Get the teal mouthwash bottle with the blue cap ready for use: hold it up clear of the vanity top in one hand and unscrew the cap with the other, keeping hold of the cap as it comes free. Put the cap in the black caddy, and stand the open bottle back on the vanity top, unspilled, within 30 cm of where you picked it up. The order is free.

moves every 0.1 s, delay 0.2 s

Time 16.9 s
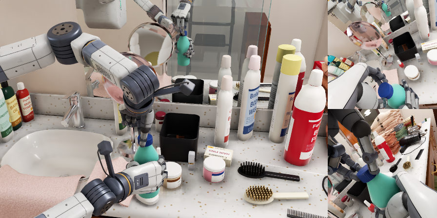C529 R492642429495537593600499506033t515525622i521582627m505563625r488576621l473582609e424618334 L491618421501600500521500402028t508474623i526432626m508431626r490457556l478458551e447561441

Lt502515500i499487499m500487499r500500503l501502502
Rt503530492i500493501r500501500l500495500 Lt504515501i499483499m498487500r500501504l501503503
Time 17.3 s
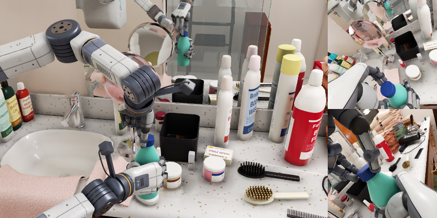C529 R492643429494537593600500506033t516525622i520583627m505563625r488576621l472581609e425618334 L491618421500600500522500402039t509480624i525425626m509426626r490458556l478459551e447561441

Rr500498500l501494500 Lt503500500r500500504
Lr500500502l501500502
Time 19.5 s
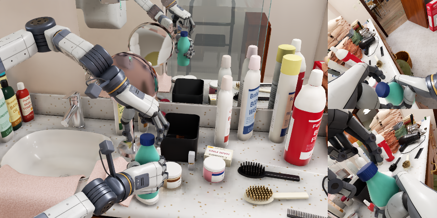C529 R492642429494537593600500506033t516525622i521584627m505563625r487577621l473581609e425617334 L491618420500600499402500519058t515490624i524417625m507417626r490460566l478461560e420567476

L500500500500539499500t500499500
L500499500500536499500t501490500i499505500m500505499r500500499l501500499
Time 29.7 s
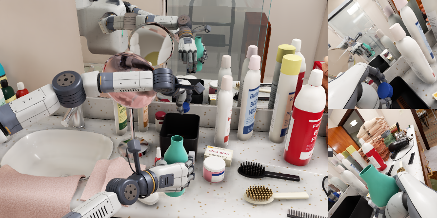C529 R513646433513532594599501486033t516525622i521584627m503563625r488575621l472581609e436630343 L522637495510596525464527411030t515477624i524432625m506433625r490457556l478459551e439601457

R500514500e501516499 L500515500t502482496i497511497m500508496e500516499
R500510500e501513498 L500510500e500514499
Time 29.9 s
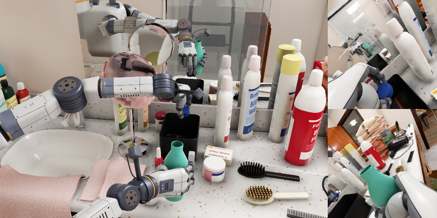C529 R513650434513532594599501487033t516525622i521584627m503563625r488575621l473581609e435634343 L522641495510596525464527411030t515477624i524432625m506433625r490457556l478459551e439605457

R499504500e501507499 L500504500e500509498
Le499502499
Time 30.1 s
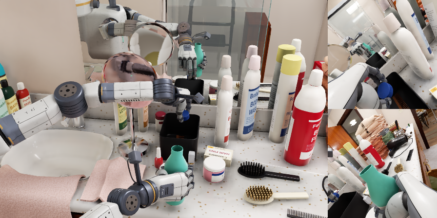C529 R513654434513532594599501487033t516525622i521584627m503563625r488576622l473581609e436638343 L522645495510596525464527411030t515477624i524432625m506433625r490457556l478459551e439609456

hold
Rm501487495r500499499l500496500
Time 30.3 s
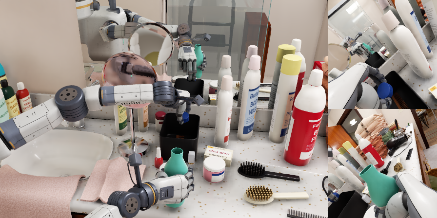C529 R513655434512532594599501487033t516525622i521584627m503563625r488576622l473581609e436640343 L522646495510596525464527411030t515478624i523432625m506433624r490457556l478459551e439611456

hold
hold
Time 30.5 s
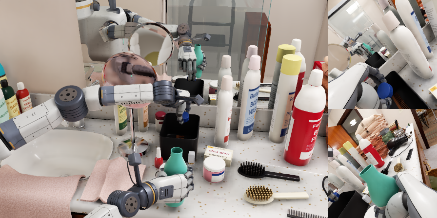C529 R513655434513532594599501487033t516525622i521584627m503563625r488576622l473581609e436640343 L522646495510596525464527411030t515478624i522432625m506433624r490457556l478459551e439611456

Rr500499500l501495500 L500504500
R500501500 L500508501500501500500
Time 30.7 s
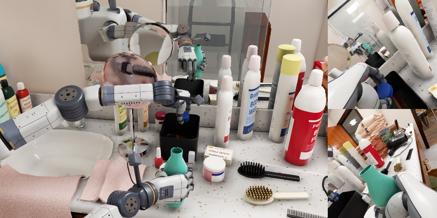C529 R513655434513532594599501487033t516525622i521584627m504563625r488576621l472581609e436640343 L522646495510596525464527411030t515478624i522432625m506433624r490457556l478459551e439611456

R500501500500500499500 L501514503
R500501500r500501500 L501520504500501500500
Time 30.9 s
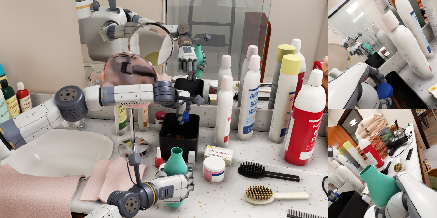C529 R513655434513532594599501487033t515525622i521584627m504563625r488575621l472581609e436640343 L522646495510596525464527411030t515478624i522432625m506433624r490457556l478459551e439611456

R501502500501500499500 L502526504
L502530504501501499500
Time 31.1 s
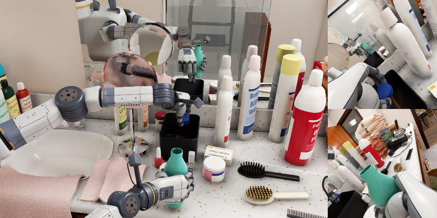C529 R513655434513531594599500487033t515525622i521584627m504563625r488575621l473581609e436640343 L522650496510596525463527411030t515478624i522432625m506433624r490457556l478459551e439613457

R500502500500500499500r500499500l500495501 L502531504t500481496m501507498
R499502500501500499500 L501529504
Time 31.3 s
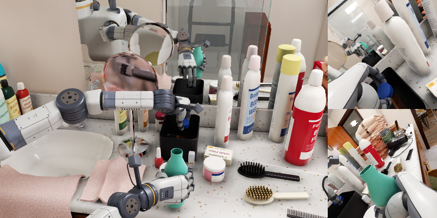C529 R513655433513531594599499486033t515525622i521584627m504563625r488576621l473581609e436641343 L522655497510596525463527411030t515478624i522432625m506433624r490457556l478459551e439615458

R500503499501500499500 L502523503
R500502499 L501518503
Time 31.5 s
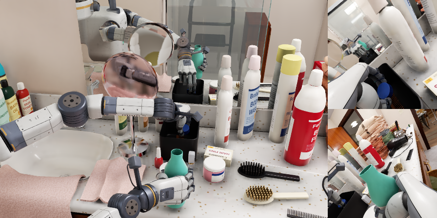C529 R513656434513530594599499486033t515525622i521584627m504563625r488576621l473581609e435641343 L523662498511596526463528412030t515478624i522432625m506433624r490457556l478459551e439618459

R500501500500500499500r500501500 L501512501
L500507501
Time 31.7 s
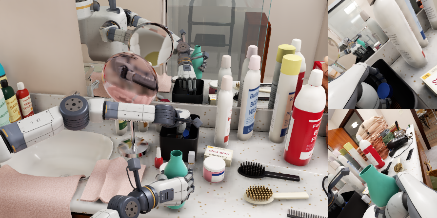C529 R513657433513529595599498486033t515525622i521584627m504563625r488575621l472581609e435643343 L523667498511596526463528412030t514478624i523432625m507433625r490457556l478459551e440621458

L500503500
Rr500499500
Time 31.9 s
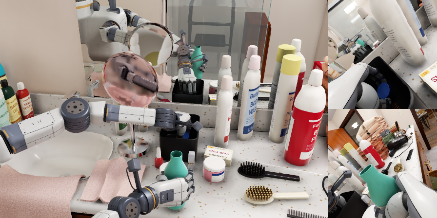C529 R513657433514529595599498486033t515525622i521584627m504563625r488575621l472581609e435643343 L523670499511596526463528412030t514478624i523432625m507433625r490457556l478459551e440622458

hold
hold
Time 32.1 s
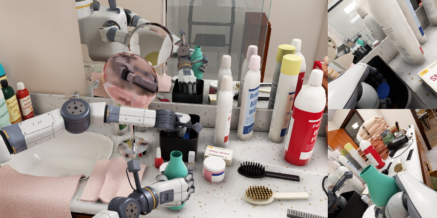C529 R513657433514529595599498486033t515525622i521584627m504563625r488576621l472581609e435643343 L523671499511596526463528412030t514478624i523432625m507433625r490457556l478459551e440622458

R500501500r500501500 Lt501488498i500506499m500505499
R500503500 Lt500498500i500501500m500501500
